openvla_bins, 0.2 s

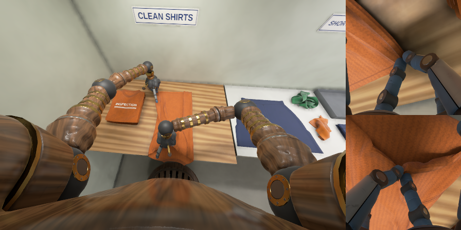R -42 206 844, -2 49 87, -83 -50 26, 0, tips 0 -12 183, 115 0 177, 1 3 181, -117 0 176. L -167 -232 1125, 9 48 87, -98 18 0, 0, tips 0 12 182, 129 0 171, 0 -6 182, -116 0 177. Base. Head 5 60. Camera 1698, 0 -50 -87

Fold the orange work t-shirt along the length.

129 127 125 127 128 126 0 128 128 128 128 128 128 128 128 128 128 128 128 128 128 128 128 128 128 0 128 128 128 128 128 128 128 128 128 128 128 128 128 128 128 128 128
